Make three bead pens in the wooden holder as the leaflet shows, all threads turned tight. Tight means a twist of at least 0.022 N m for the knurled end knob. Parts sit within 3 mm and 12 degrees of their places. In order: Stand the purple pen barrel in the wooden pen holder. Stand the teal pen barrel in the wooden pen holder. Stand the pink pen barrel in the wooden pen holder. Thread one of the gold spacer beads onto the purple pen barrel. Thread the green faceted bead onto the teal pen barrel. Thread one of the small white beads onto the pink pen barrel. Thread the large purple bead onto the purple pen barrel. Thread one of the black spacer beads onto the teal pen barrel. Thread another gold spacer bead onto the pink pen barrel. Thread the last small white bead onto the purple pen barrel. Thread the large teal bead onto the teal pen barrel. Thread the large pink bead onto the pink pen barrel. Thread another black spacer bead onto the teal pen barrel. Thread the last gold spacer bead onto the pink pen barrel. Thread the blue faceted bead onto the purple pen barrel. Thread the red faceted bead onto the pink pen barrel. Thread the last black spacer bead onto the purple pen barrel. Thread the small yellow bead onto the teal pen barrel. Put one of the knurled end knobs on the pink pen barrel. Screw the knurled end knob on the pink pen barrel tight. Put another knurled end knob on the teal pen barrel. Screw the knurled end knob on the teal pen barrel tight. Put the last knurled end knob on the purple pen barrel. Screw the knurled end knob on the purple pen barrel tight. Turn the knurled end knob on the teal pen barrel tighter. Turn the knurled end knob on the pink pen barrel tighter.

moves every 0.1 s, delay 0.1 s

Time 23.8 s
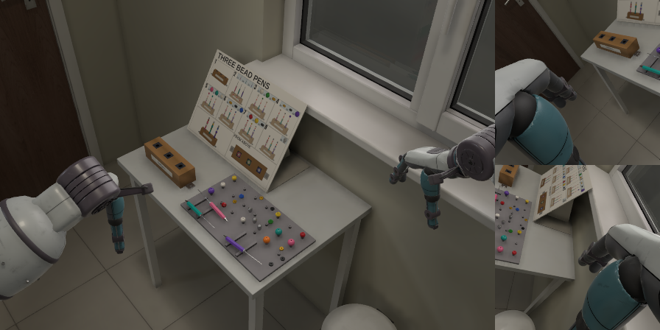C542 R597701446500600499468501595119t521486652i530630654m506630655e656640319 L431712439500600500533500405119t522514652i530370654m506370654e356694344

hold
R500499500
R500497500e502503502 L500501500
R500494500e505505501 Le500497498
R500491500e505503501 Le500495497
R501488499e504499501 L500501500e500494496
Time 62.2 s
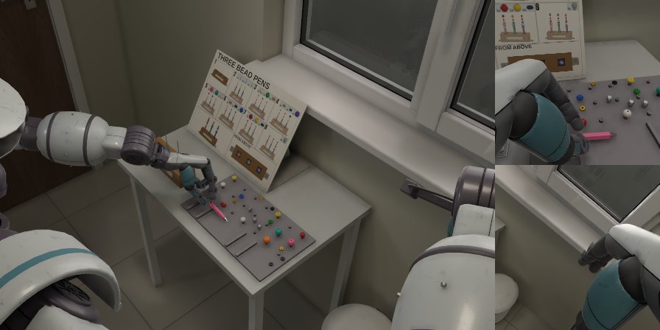C542 R591664379500600499564501577119t521486652i530630654m506630655e521624259 L476761508537585462430498428000t522457653i524427655m508446593e323703511

L508502497
hold
hold
L498508502
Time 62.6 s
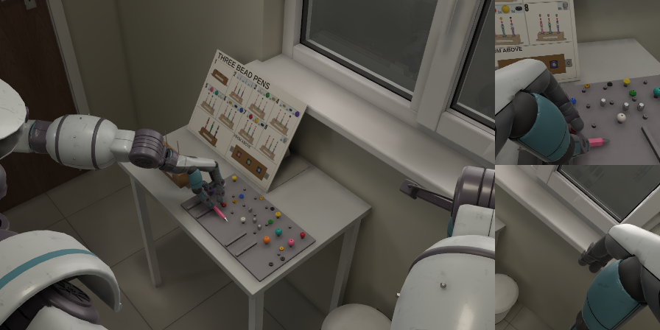C542 R591664379500600499564501577119t521486652i530630654m506630655e521624259 L481763506535587465430499428000t522457653i524427655m508446593e329706511

L497514505
L497516504
L498511503
L498508500
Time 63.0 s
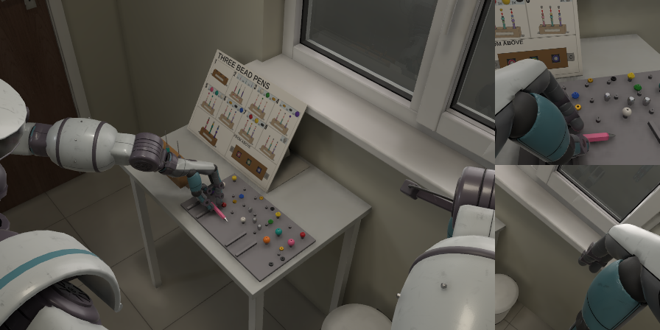C542 R591664379500600500564501577119t521486652i530630654m506630655e521624259 L480767507535587464430499428000t522457653i524427655m508446593e328707511

L498505499
L496503497
L495501496
L494500495
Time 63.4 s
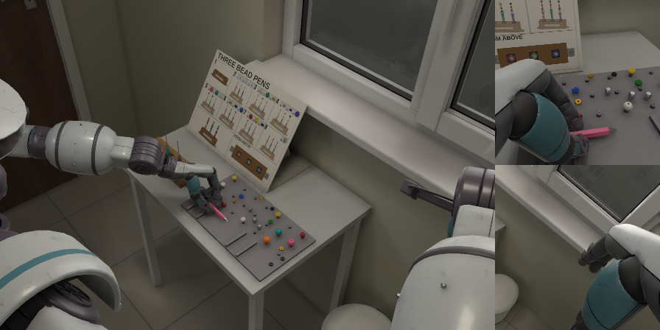C542 R591664379500600500564501577119t521486652i530630654m506630655e521624259 L479769507535587465430499428000t522457653i524427655m508446593e327708510

L494498495
L496494497
L499490499t500502500i500499500
L500487500t500505500i499495500
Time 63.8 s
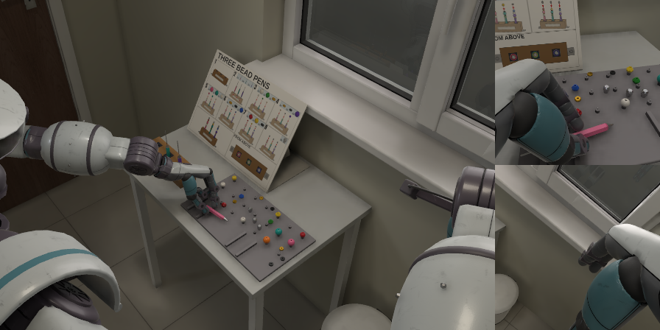C542 R591664379500600500564501577119t521486652i530630654m506630655e521624259 L477768505535587465430499428000t522457653i524427655m508446593e325708509

L500486499t500507500i499493500
L500490499
hold
L500500501
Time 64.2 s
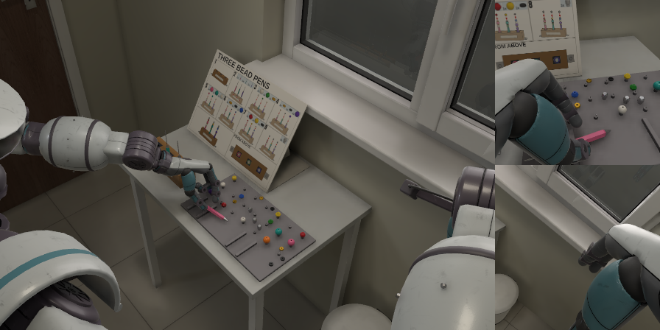C542 R591664379500600500564501577119t521486652i530630654m506630655e521624259 L477763505535587465430499428010t521463653i523420655m508446593e324706510

hold
hold
hold
L502500498500496500500e503501500
L505499496500492500500e505507498
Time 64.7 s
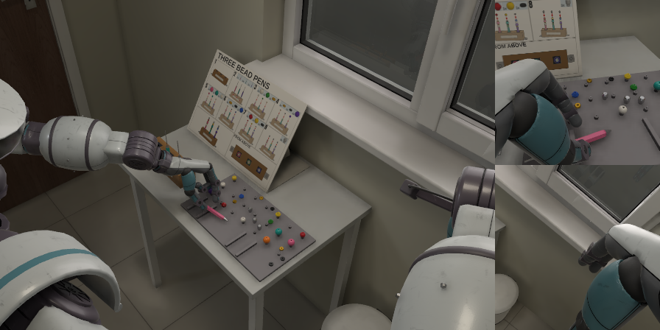C542 R591664379500600500564501577119t521486652i530630654m506630655e521624259 L477763505535587465431499428011t521464653i523420655m508446593e324706510

L506499495500491500500
L505499495500492500500
L503499498500495500500
hold
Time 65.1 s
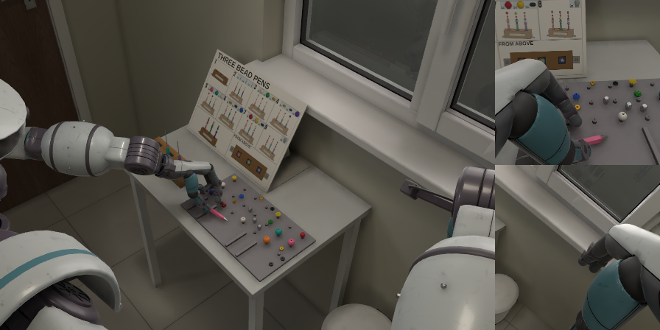C542 R591664379500600500564501577119t521486652i530630654m506630655e521624259 L479763504539587469440499420011t521464653i523420655m508446593e326709509

L500500500
hold
L500501500
L501508500500498500500
L501515501500496500500
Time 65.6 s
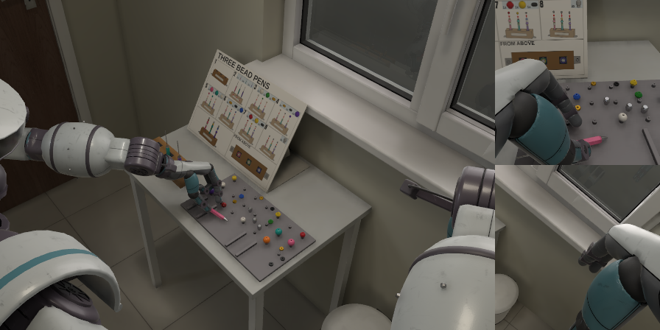C542 R591664379500600500564501577119t521486652i530630654m506630655e521624259 L479763504539587469440499420011t521464653i523420655m508446593e327710509

L500519501
L500516501501498500500
L500510500
L500504500
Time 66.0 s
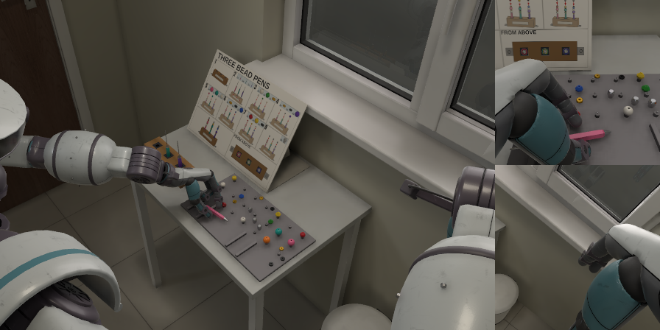C542 R591664379500600500564501577119t521486652i530630654m506630655e521624259 L479769504540587471443499418011t521464653i523420655m508446593e327714506

hold
Lt500497500i500501500
Lt500494500i501505500
Lt500493500
Lt499494500i500505500
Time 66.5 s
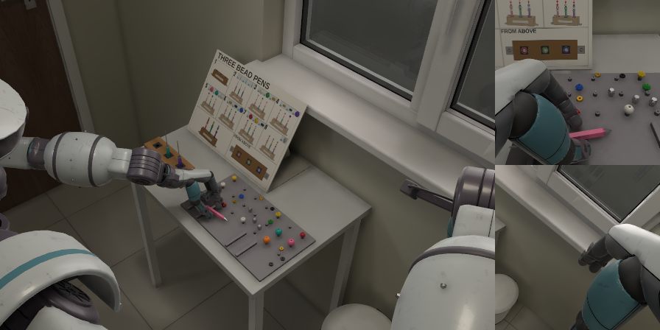C542 R591664379500600500564501577119t521486652i530630654m506630655e521624259 L479770504540587471444499417008t522462654i524421655m508446593e327715506

Lt499494500i500505500
Lt499494499i500505500
Lt500494499i501505500
Lt500496499i500503499m500500499
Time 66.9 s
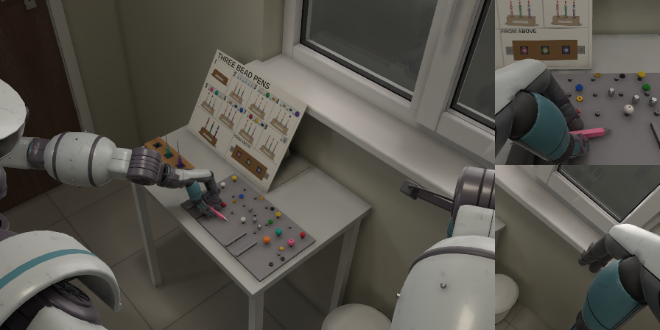C542 R591664379500600500564501577119t521486652i530630654m506630655e521624259 L479770504540587471444499417000t522456654i524427655m508446593e327715506

Lt500493498i501506498m500500496
Lt500492497i501507497
Lt500491497i501508497m500500496
Li501508498m500500496
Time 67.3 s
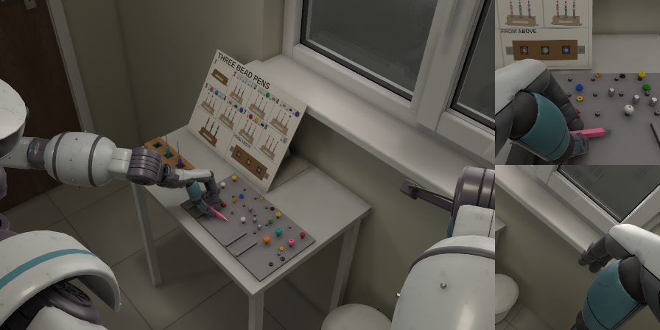C542 R591664379500600500564501577119t521486652i530630654m506630655e521624259 L479770504540587471444499417000t522455653i524428655m508445589e327715506

Lm500500496
hold
Lm500500496
L500499500
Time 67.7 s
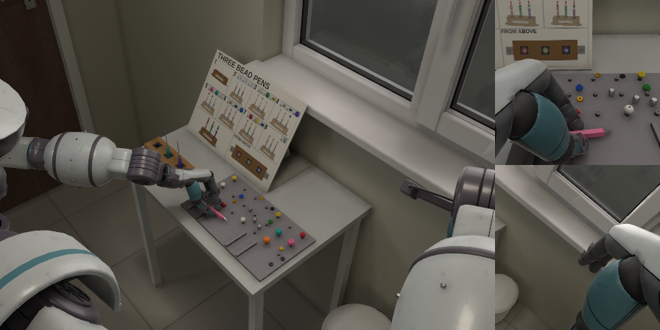C542 R591664379500600500564501577119t521486652i530630654m506630655e521624259 L479770504541587471444499417000t521455653i524428655m508445585e327715506

L500494500t501491498m500500496
L500486500
L498478501501502501500m500500497e499485508
L495474503503505502500t500497499i500502499m500499498
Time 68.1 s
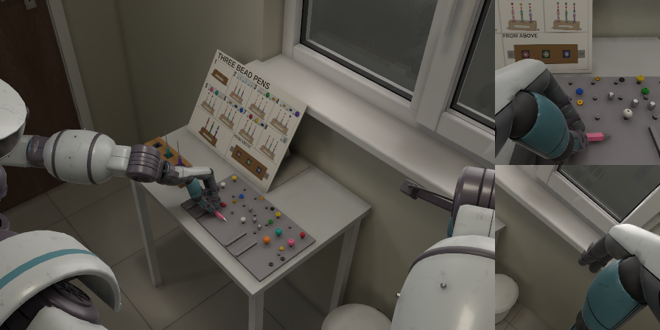C542 R591664379500600500564501577119t521486652i530630654m506630655e521624259 L479766504540587471444499417000t522450652i525433654m509445581e327714507

L490477507506510503500t500496499i500503499
L487485508507514504500t500502501i500498501m500501513
L490492507506510503500t500499501i500501501
Li500502501
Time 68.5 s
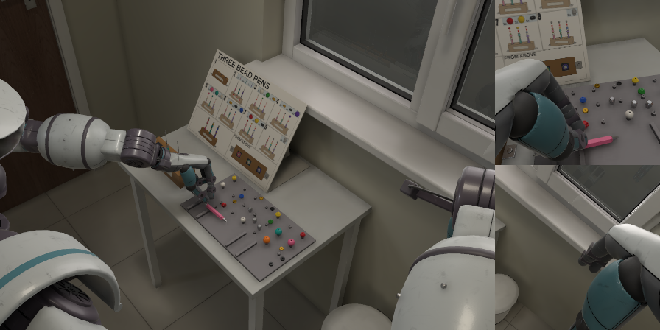C542 R591664379500600500564501577119t521486652i530630654m506630655e521624259 L475758507533591474432503426000t522450653i525431655m509446586e325705511

Lt500498500i501504500
L500500501t500496499i501504499
L501501500t500495498i501505498m500500499
L502503498497498498500t500500499i499499499
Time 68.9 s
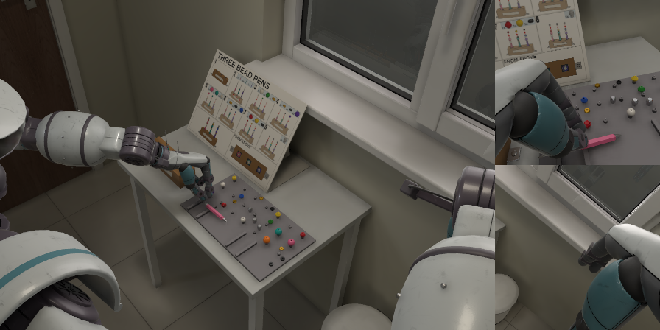C542 R591664379500600500564501577119t521486652i530630654m506630655e521624259 L474758507532591475431504427000t521450654i525433655m509446593e324703511

L505507497494496496500t500509500i498491500m500499500
L508510496490493494500t500513500i498487500m500500501
L509511496489492493500i499490500
L508510496491493493500
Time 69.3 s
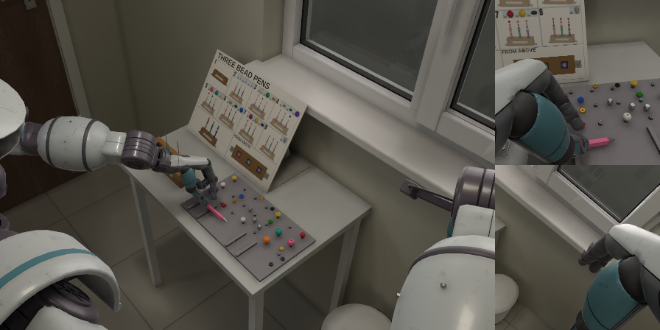C542 R591664379500600500564501577119t521486652i530630654m506630655e521624259 L477761506539586468437500423003t521459653i524424655m509446593e324706510

L505507497494495495500
hold
L501501499499499499500
hold
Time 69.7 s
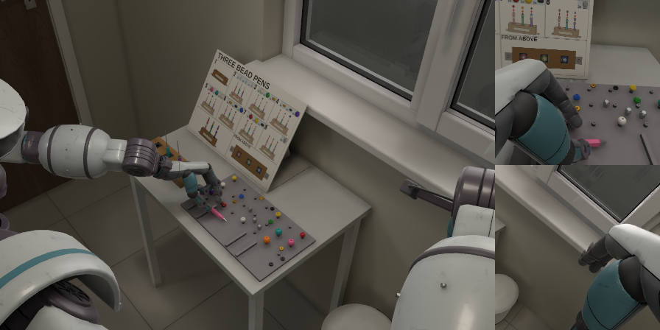C542 R591664379500600500564501577119t521486652i530630654m506630655e521624259 L479763505546581464441497419008t521462653i524421655m509446593e324711507

hold
L500508500
L500515500
L500520500
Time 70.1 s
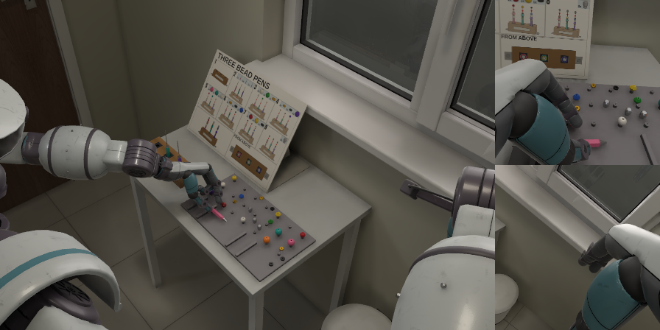C542 R591664379500600500564501577119t521486652i530630654m506630655e521624259 L479765504546581464441497419008t521462653i524421655m509446593e324712506

L500517501e501504498
L500511500
hold
hold
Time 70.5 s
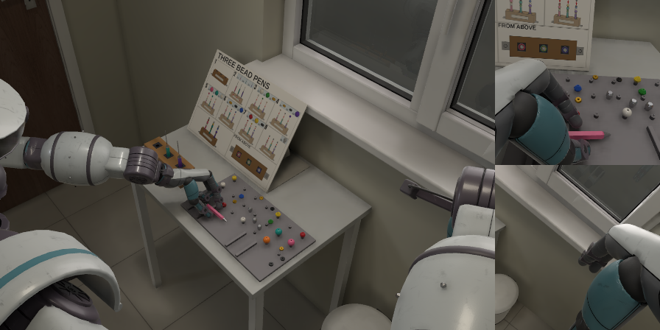C542 R591664379500600500564501577119t521486652i530630654m506630655e521624259 L479770505546581464441498419009t521463653i524421655m509446593e324714505

Lt500499500i500501500
Lt500495500i500504500
hold
Li501504500
Lt499495500i500504500
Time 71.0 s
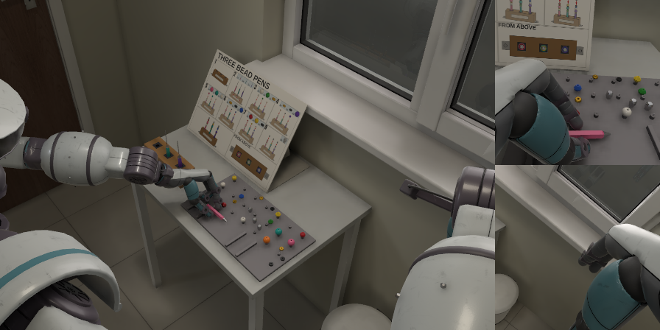C542 R591664379500600500564501577119t521486652i530630654m506630655e521624259 L479770505546581464441497419005t522460653i524424655m509446593e324714505

Li500504500
Lt499495500i500504500
Lt499498499i500501500
Lt500495498i501503499m500500499
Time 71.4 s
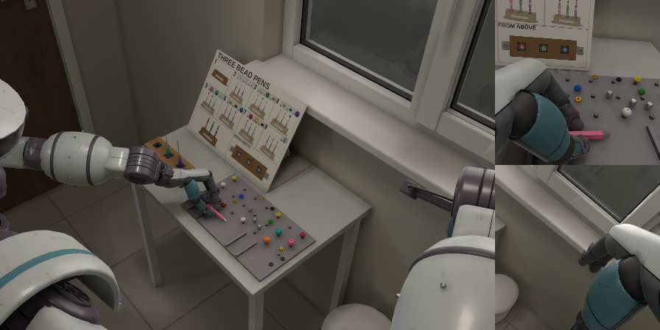C542 R591664379500600500564501577119t521486652i530630654m506630655e521624259 L479770505546581464441497419000t522458654i524428655m509446593e324714505

Lt500492497i501507497m500501496
L500501500i501506498
Lt500494499i501505499m500500496
Li501505499m500500496
